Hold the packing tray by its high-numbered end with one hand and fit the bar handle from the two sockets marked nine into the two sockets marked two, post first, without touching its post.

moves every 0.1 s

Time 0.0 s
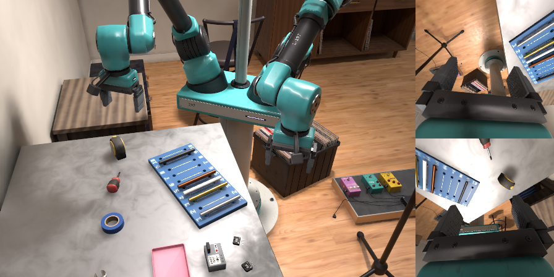C538 R437645473500600501405500531094 L553660424500600500405500530094

R500500500500500500460 L500500500500500500460
R502502502500501499460 L496501503500501500460
R504505504500503497460 L490503507500503500460
R507509507501506494460 L481505514501505501460
R511514511501508491460 L472508521501507501460
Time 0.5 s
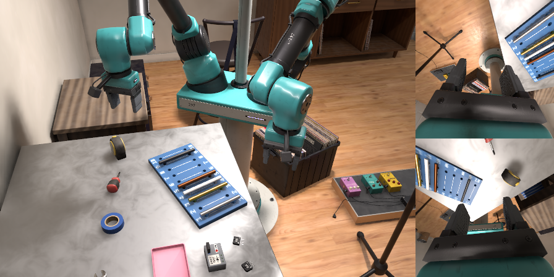C538 R440648475506600501407505537060 L547662429499600501406499535060

R515518514501510489460 L466510525501509502460
R518519516501512488460 L462511528501510502467
R519521517501513486500 L460511530501510502500
R518521517501513486500 L460511530502510502500
R518521516502513486500 L460511529502510502500
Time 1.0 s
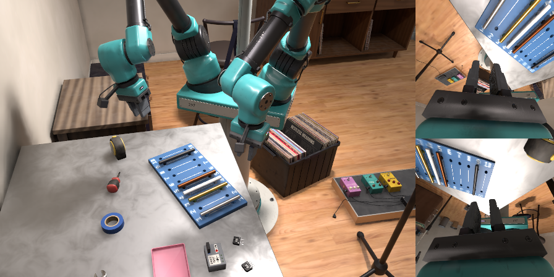C538 R450659484531595499422526558016 L525668445497600504415495552023

R518521516502513486500 L460511530501510502500
R518522516501513486500 L460511530501511502500
R518522516501513486500 L460511530502511502500
R518522515501513486500 L460511530502510502500
R517522514501512486500 L460512529501510502500
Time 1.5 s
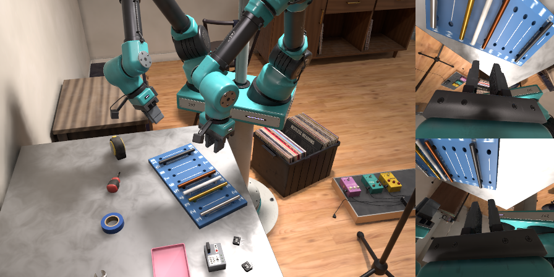C538 R460671492553584491448541575016 L503674461494600507427491568023

R517523514502512486500 L460512530501511502500
R517524513502513486500 L460514530502511502500
R517525512501513486500 L461515529502510502500
R515525510501513486500 L462517528502510502500
R513524508501511488500 L466520526501509502500
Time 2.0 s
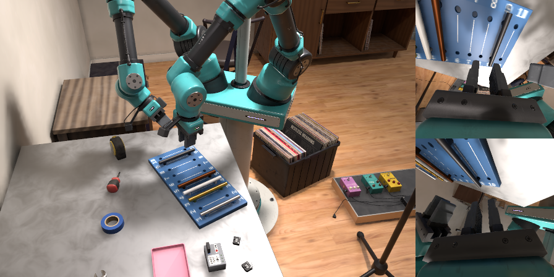C538 R469685499570568477480549585016 L481683477493599511443487581023

R512524506501508490500 L469523523501506502500
R510521503501505494500 L478522516501504501500
R506516501 L489519507
R503511501500500499500 L495513503
hold
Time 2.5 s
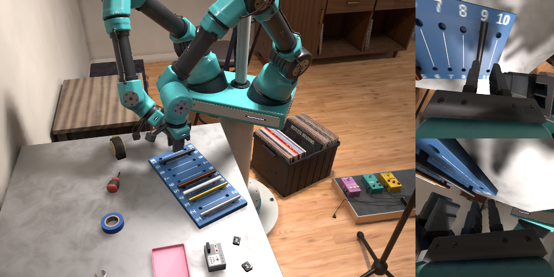C538 R473694500573563474489549586016 L473692483493599512447486584023

R500501500 L500501500
hold
hold
R503504496
R506510491
R506513491
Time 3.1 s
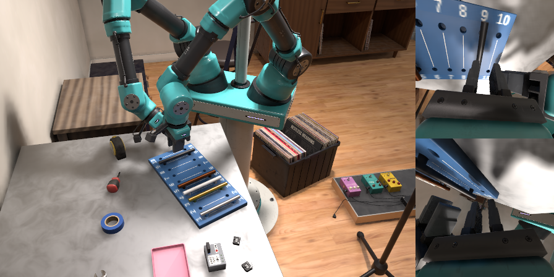C538 R474696498573563474489549586016 L473692483493599512447486584023

R503514496
R501512499
R500509500
R500506500
R500505500500500500492
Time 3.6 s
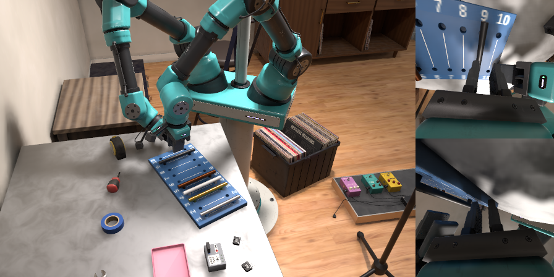C538 R475701497573563474489549586017 L473692483493599512447486584023

hold
R500502499
hold
hold
L500501500
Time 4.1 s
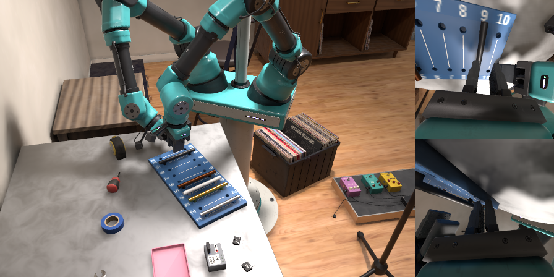C538 R475701496573562473489550586007 L473692483493599512447486584023

L502506498
L503512497
L503517497
L502518498
L501516499
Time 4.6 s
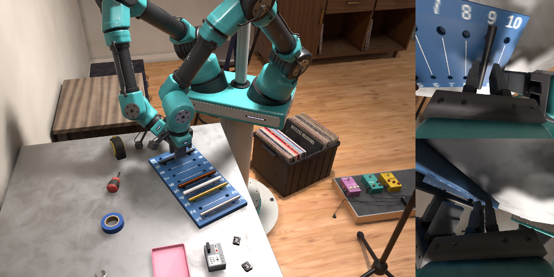C538 R475701496573562473489550586007 L474700482493599512447486584023

L500512500
L500508500
L500505500
hold
hold
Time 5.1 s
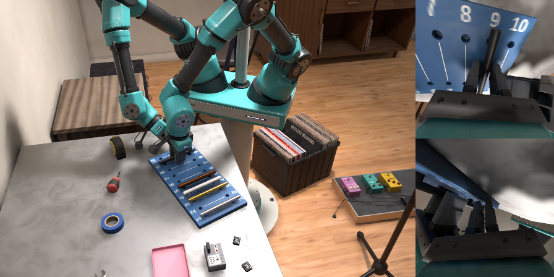C538 R475701496573562473489550586007 L474703482493599512447486584023

L500499500499500500477
hold
R501503501 L500500500
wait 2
R501504500
hold
R501503500
hold
L500500500
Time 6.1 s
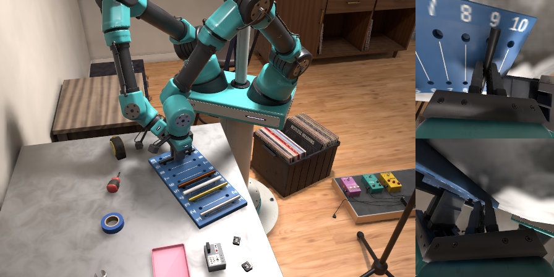C538 R475701497573562473489550586007 L474703482493599511447486584011

L500495500
L500489500
L500484499
L502481496
L508480487
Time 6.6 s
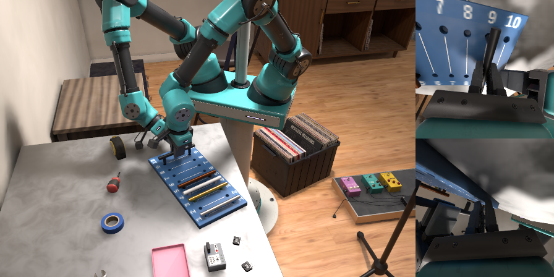C538 R475701497573562473489550586007 L475697481493599511447487584011

R501504500 L515482477
L521488467
L525494461
L526498459
R501503500 L526499459
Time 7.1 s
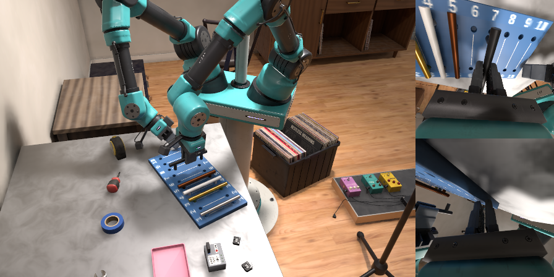C538 R475701497573562473489550586007 L486691463492599512447486584011

L525500459
L526500458
L526500458
L525501460
L522505466
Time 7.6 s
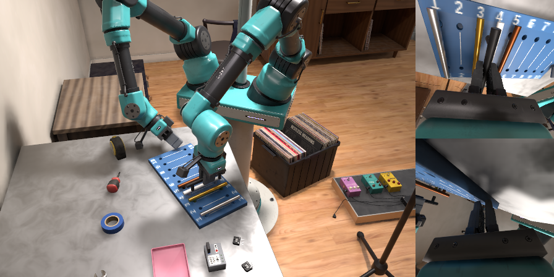C538 R475701497573563473489550586007 L501691441492599512447486584011

L517509473
L509512485
L504513494
L501508498
hold
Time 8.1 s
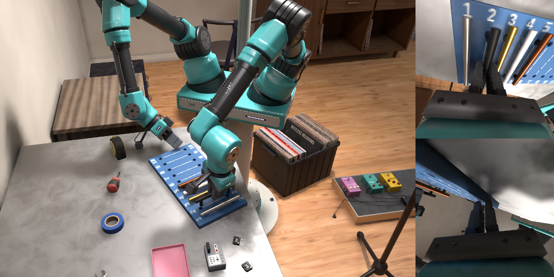C538 R475701497573563473489550586007 L506697433493599512447486584011

hold
hold
L499501501
L498503501
L498504501
L499505500
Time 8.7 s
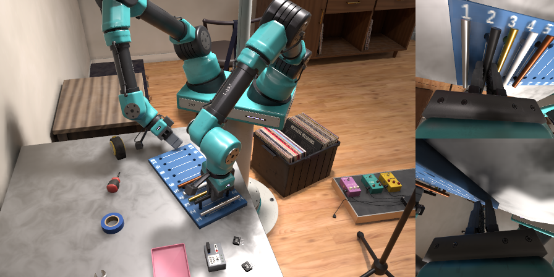C538 R475701497573563473489550586007 L505698433493599511447486584011

L500505500
L500504500
L500502500
L500502500
L500503500
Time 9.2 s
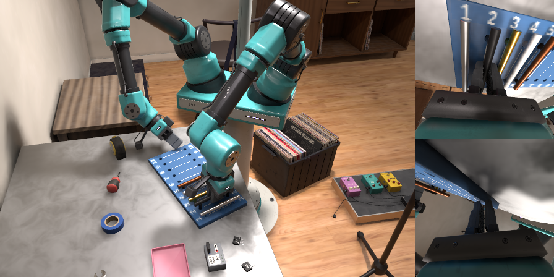C538 R475701497573563473489550586007 L505700433492599511447486584011

L500504500
L500505500
L500505500
L500505500
L500503500
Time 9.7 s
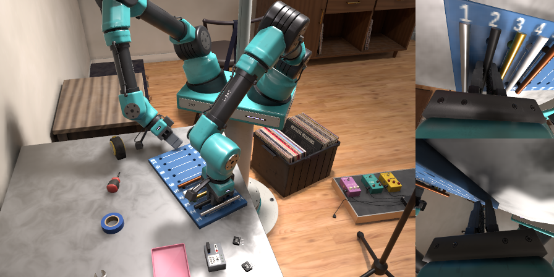C538 R475701497573563473489550586007 L505703433493599511447486584011

hold
hold
R501503500501500500506 L500501500500500500512
hold
hold
hold
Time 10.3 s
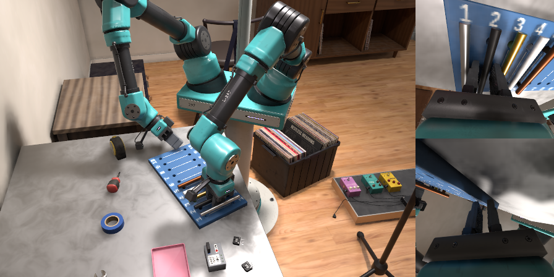C538 R475701496573563473489549586013 L505703433492599511447486584023

R500500500 L500498500
R500494500 L500493500
R500486501 L501485499
R498476501 L502476497
R495470502500500500538 L503469496
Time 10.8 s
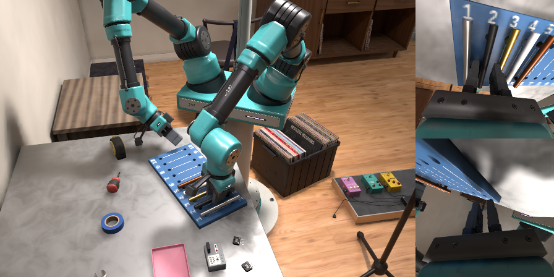C538 R475697497573563474489549586013 L505698433492599511447486584023

R492467503 L503465496
R490467503 L503463495500500500527
R489472503 L502468496
R490477504 L502473497
R493485502 L501482498
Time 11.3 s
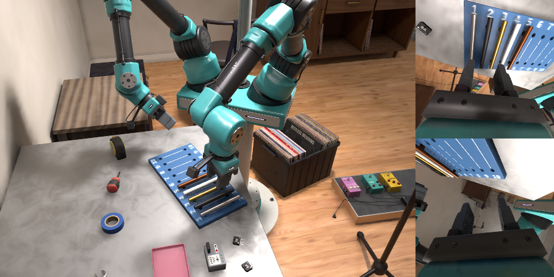C538 R470679499573563474489549587051 L507679430492599511447486584043

R496490501 L501489499
R498496500 L500496499
hold
hold
hold
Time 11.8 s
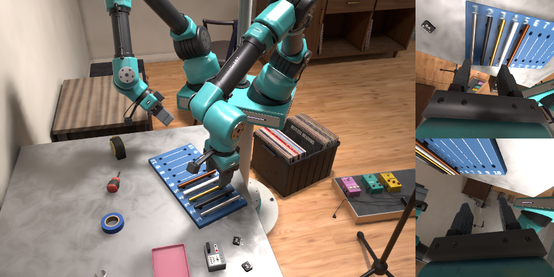C538 R468677499573563474489549587051 L507676430492599511447486584050

hold
hold
hold
hold
hold
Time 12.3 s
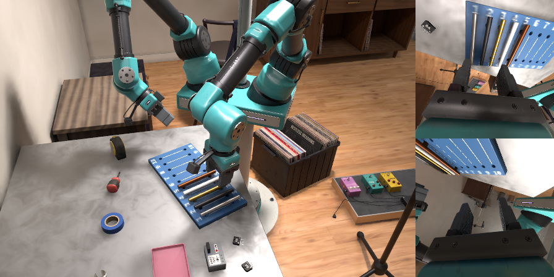C538 R468677499573563474489549587051 L507676430492599511447486584050

done
